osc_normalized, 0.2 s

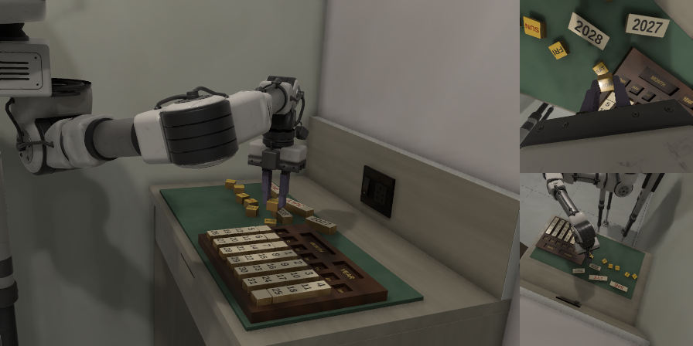R 662 -28 81, 0 0 -100, 70 -72 0, 24. Camera 240 -971 437, 36 89 -28, 93 -36 5

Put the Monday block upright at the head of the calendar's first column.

[0.000, -0.131, -0.011, 0.001, -0.006, -0.554, 0.72]
